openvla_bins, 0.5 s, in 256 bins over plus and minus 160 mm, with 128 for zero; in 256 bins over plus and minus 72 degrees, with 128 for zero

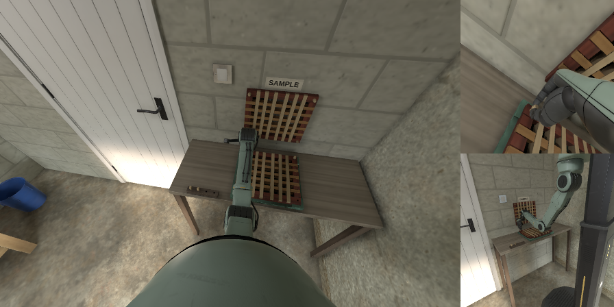R 80 -30 995, 1 62 79, 17 -78 61, 0, tips 19 43 148, 22 70 150, 8 54 76, -14 52 68. Base. Head 1 49. Camera 796, 0 -66 -76

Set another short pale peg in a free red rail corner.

128 130 130 128 128 128 0 128 128 128 128 128 128 128 128 128 128 128 128 128 128 128 128 128
